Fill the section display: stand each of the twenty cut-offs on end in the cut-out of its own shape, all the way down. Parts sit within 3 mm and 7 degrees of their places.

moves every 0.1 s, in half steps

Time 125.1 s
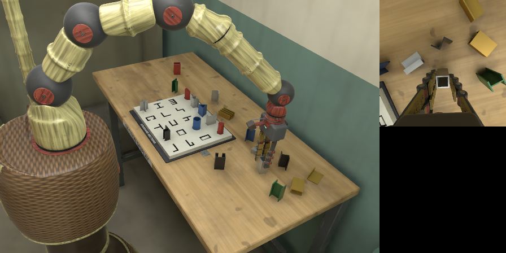C537 R576706474499600500530501405029e491573468

R499492502500500500490
R497482500
R497466500
R497452500
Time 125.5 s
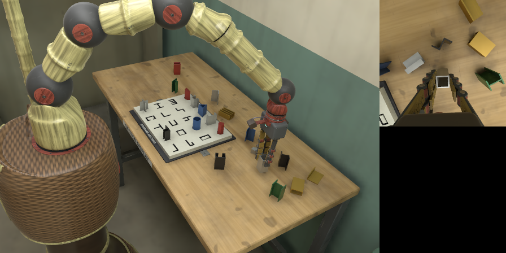C537 R577703474499600500531501405029e490571468

R497446500
R497448500
R497462500
R499480502
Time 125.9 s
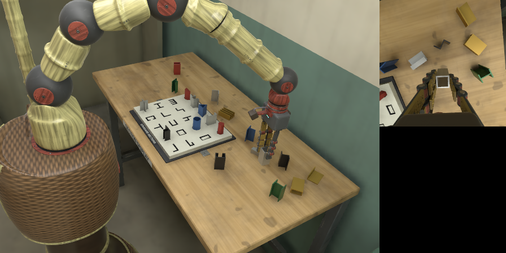C537 R576694474500600500531501405029e487567468

hold
hold
hold
hold
hold
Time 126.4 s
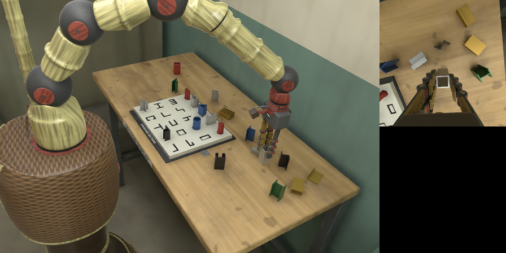C537 R577694474499600500531501405029e487567468

R496496499
hold
hold
R497494500
hold
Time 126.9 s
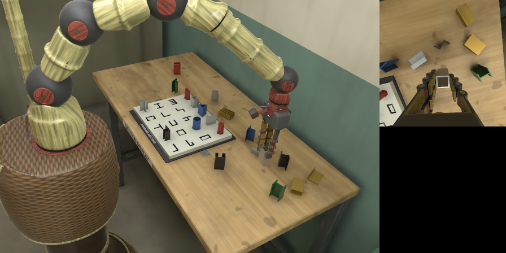C537 R576694474499600500531501405029e487567468

hold
R483486509
R465476521500498500500
R438470540498494499500
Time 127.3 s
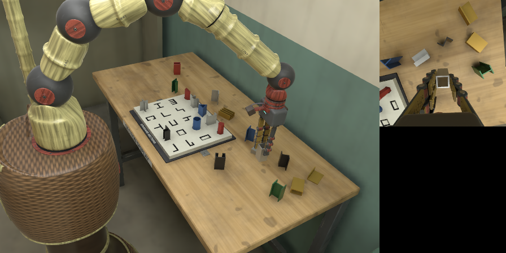C537 R573691476500600500531501405029e485564469

R416472553500492500500
R398476564499492502500
R394480566500492503500
R392488568500492503500
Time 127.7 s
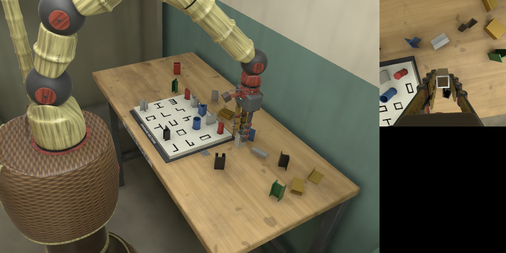C537 R553687489500600500537500407029e472553474

R392492568502492501500
R391496566502492501500
R389496565502490501500
R388500564500490503500
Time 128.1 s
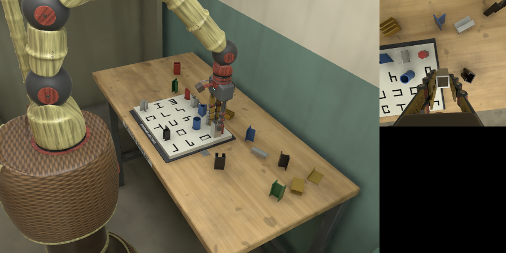C537 R534687500500600500541500409029e458546479

R389504562500492503500
R390508561502492501500
R393510558502492501500
R403514548502492501500
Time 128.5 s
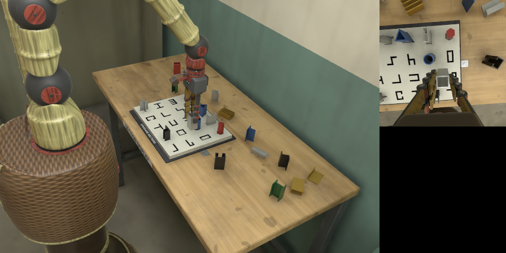C537 R510689514500600499547499412029e446541483

R422518537503494502500
R453528521
R483532509
R500526500
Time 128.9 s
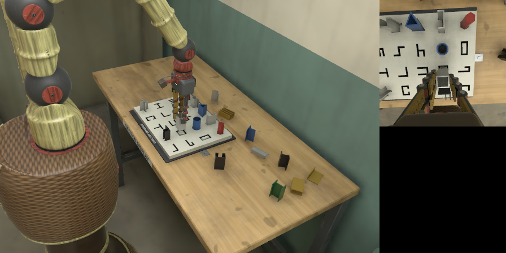C537 R501695519499600500549501413029e444542486

R502514497500500500500
hold
hold
hold
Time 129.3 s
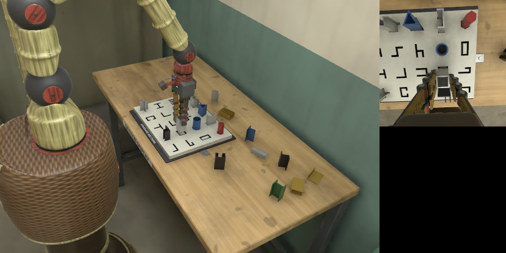C537 R501696518499600500549500413029e445543487

hold
hold
hold
hold
R501498496
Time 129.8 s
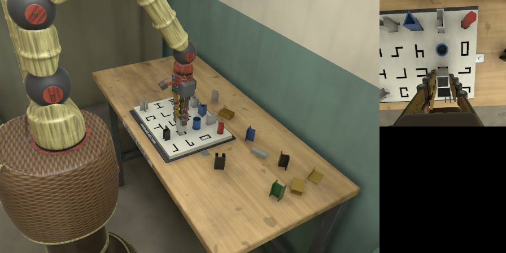C537 R502696518499600500549500413029e445543487

hold
hold
Re496506499
R498496496
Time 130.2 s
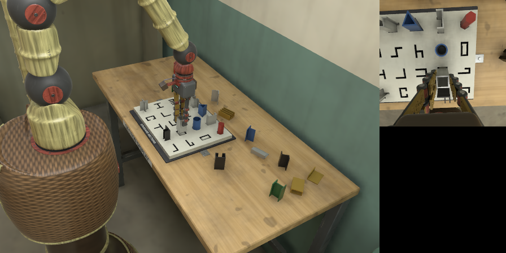C537 R502696518499600500549500413029e445543487

hold
R500498497
R498502499
R498506499
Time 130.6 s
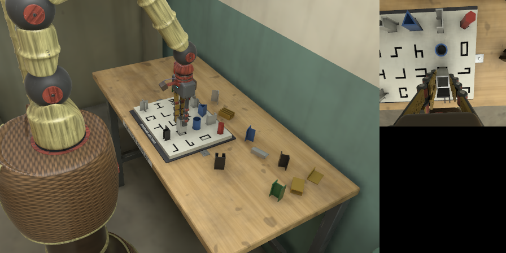C537 R502696518499600500549500413029e445544487

R498510499
R500514497
R500518497
R500518497
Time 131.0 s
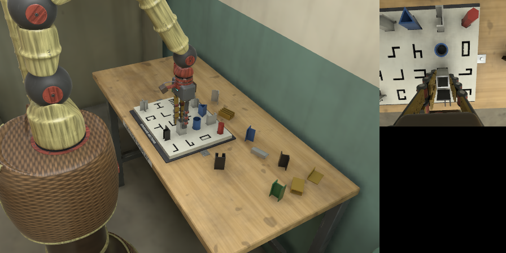C537 R502700518499600500549500413029e447546488

R497520498
R498514499501500498500
hold
R498500496
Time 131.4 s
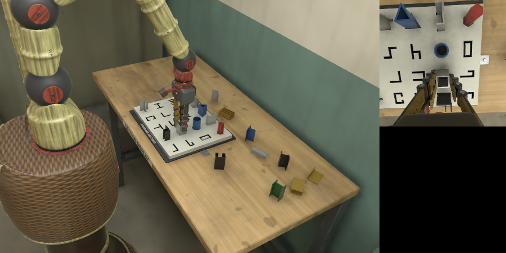C537 R502703518500600500549500413029e449547489

R498498496
hold
R500498497500500500510
hold
hold
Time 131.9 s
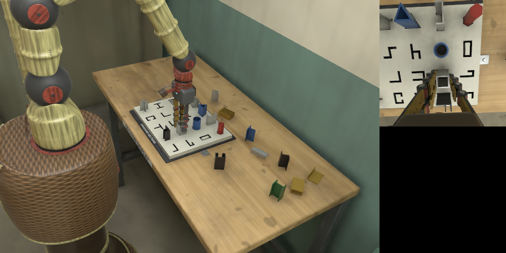C537 R502703518500600500549500413029e449547489

hold
hold
hold
R497494498
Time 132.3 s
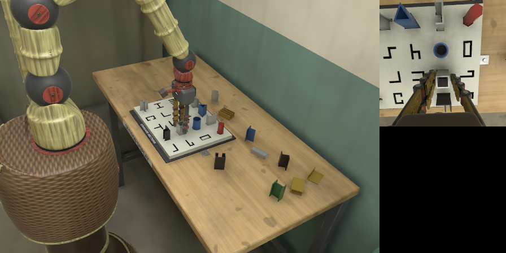C537 R502703518500600500549500413039e449547489

R497476498
R500452497
R517420495498508496500
R536404490496518492500
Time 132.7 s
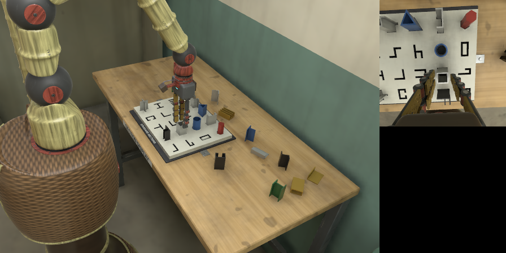C537 R503695518501600500548500412039e444543486

R567414484491536483500
R592440478489550476493
R607466478488558470500
R610482478488560467500
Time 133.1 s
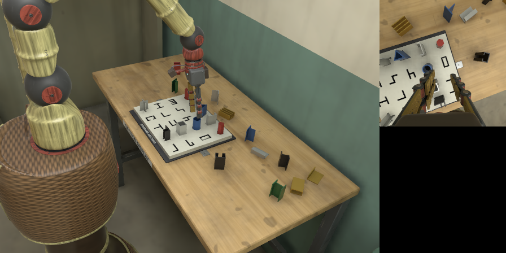C537 R516683515512599493524490403039e442540485

R608494477490560464500
R608498477493560461500
R607504475494560459500
R610512475494560457500
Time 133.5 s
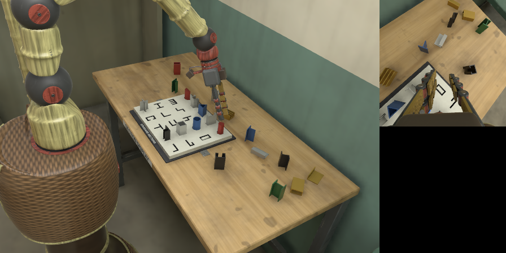C537 R541682510530592476474484405032e450547489

R608532477497556456500
R604552478499552456500
R582568481502540463500
R558576482502526471500
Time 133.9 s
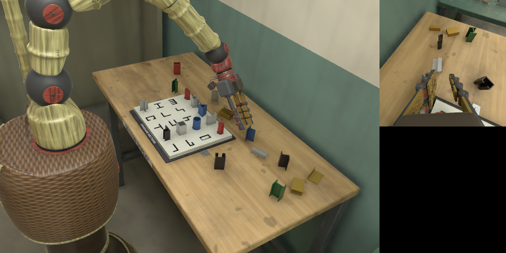C537 R561692506542582462439494421032e462563495

R535564485502512481500
R522546485
R510522490501500496500
R502510494
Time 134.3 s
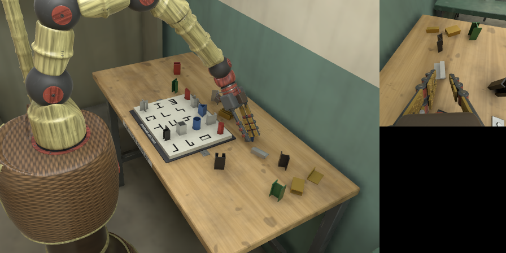C537 R567702503546579460434500425032e468572497

hold
hold
hold
R506512492
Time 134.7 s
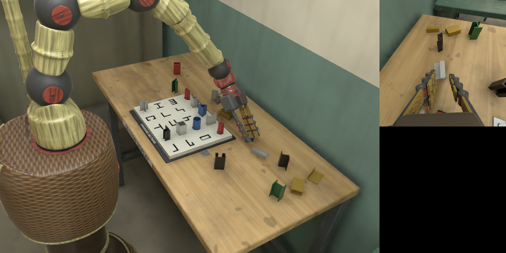C537 R567702504546579460434500425032e468572497

R514526486
R519538479502498501500
R522534479500498500476
R515526481
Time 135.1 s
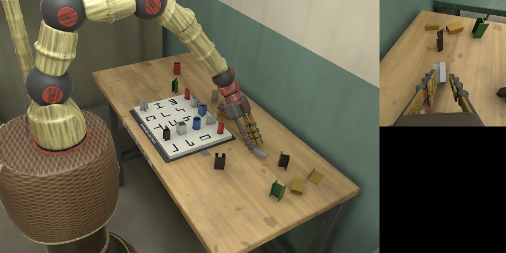C537 R571710500546579460435500424032e472577496

R510516487
R503506493
hold
hold
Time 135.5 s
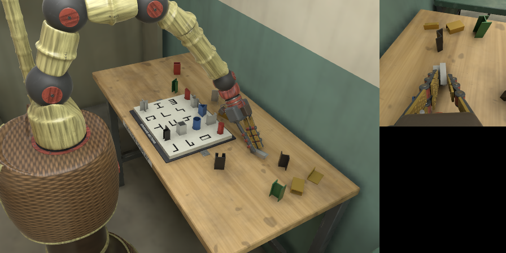C537 R572712499546579460435500424018e473579496

R498496499500500500478
hold
hold
hold
R500494497
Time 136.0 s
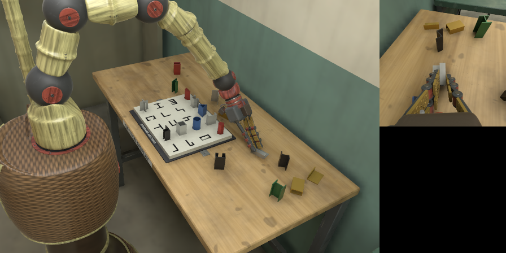C537 R572712499546579460435500424015e473579496

R500486497
R500476497
R497460498
R497450498
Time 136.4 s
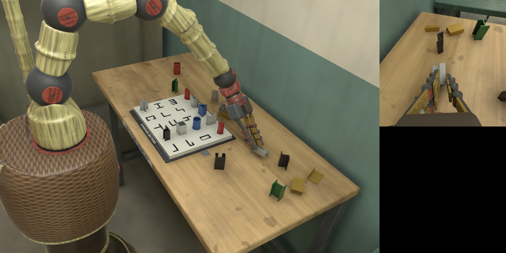C537 R572709499547579460435500424015e472577495

R498448499
R498456496
R500472497
hold
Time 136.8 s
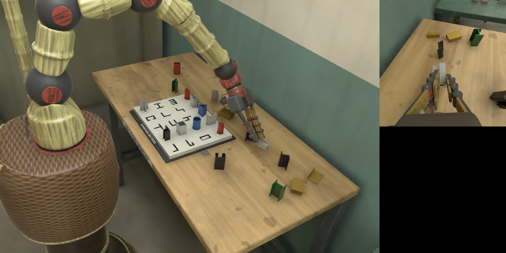C537 R572699499547579460435500424015e469572494

hold
hold
hold
R483480499494496508500
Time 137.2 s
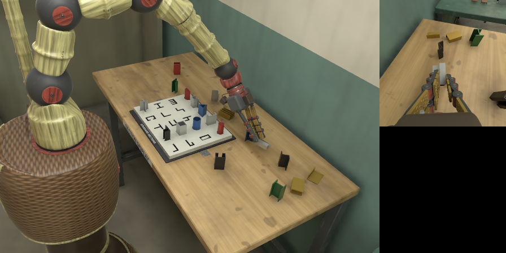C537 R572700499546579460435500424015e469572494

R466462501485490519500
R441446504473480534500
R419444505464474551500
R407450508464470564500
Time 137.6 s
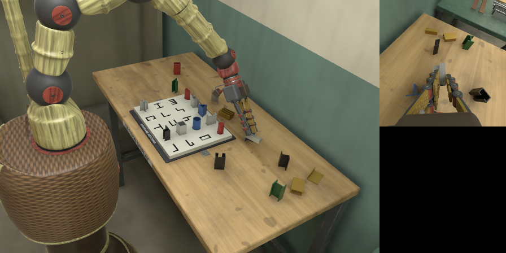C537 R562691500535580452447475419015e467565496

R407462508471472574500
R410478507479472581500
R415488504488474582500
R418496503498474583500
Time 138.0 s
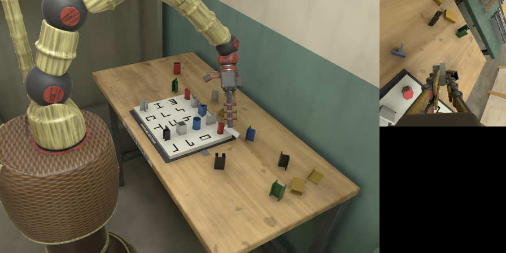C537 R544686502504582444486444418015e469562500

R422500502507476585500
R425504501515478584500
R429506499521482583500
R432508499528484581500
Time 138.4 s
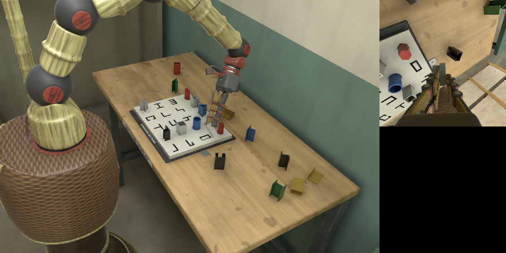C537 R529687503467579448529456415015e477567501

R434512499533486577500
R442516499535490569500
R451520497531492558500
R470528496521496537500
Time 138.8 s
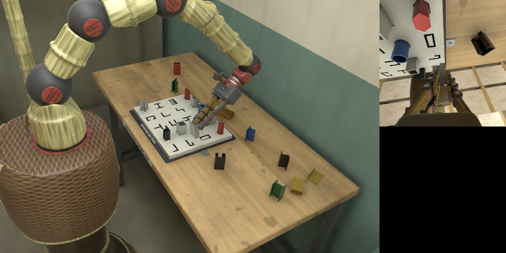C537 R518691503436565460548494413015e487577499

R484534498511498519500
R496526499
R496516499
hold
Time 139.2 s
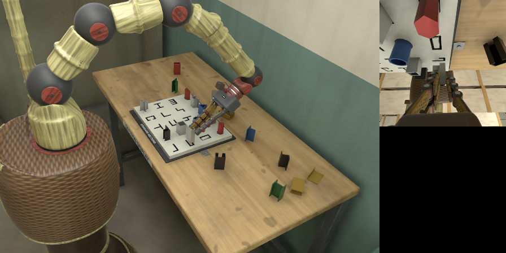C537 R517696503431561462549502413015e490583499

hold
hold
R500502497
R500508497501502498500
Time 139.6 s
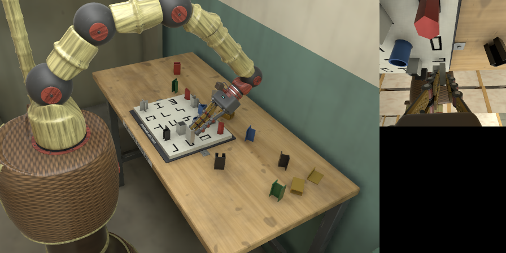C537 R517697503431562462549502413015e490583499

R498514499
R498516499
R497518498
R500518497
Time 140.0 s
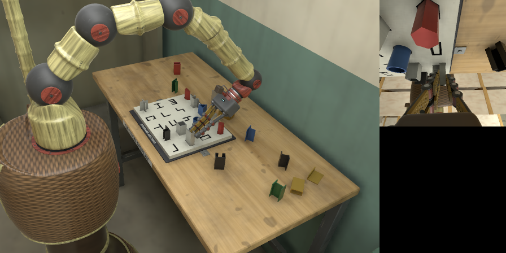C537 R517701503431562463549502413015e491585499

R500518497
R500518497
R497512498
hold
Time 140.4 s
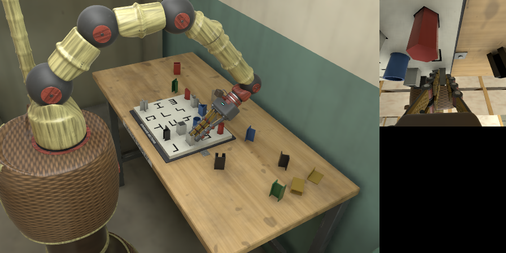C537 R517704503431562463549502413015e493588499

hold
R497500498500500500510
hold
hold
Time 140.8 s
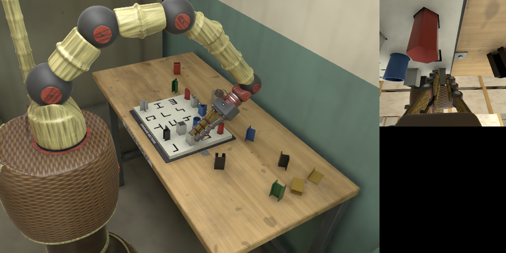C537 R517704503431561462549501413015e493588500

hold
hold
hold
hold
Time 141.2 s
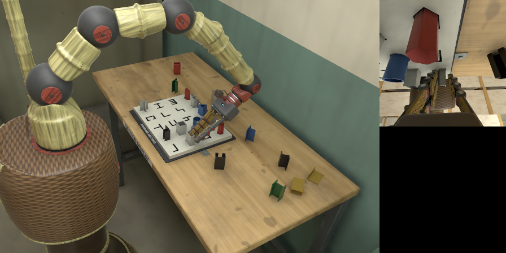C537 R517705503431562463549502413025e493588500

hold
R509488502
R524474512
R551456507504498495500
R576444489507496488500
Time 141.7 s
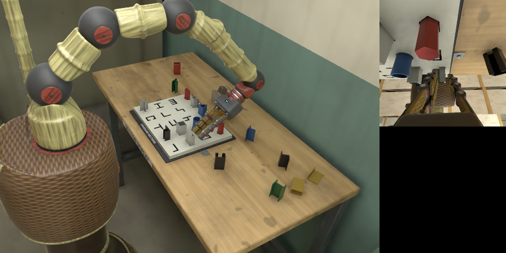C537 R521701505431563463549502413025e493588500

R591440457513492480500
R593446428517488473500
R591456409519486469527
R591466402521486468500
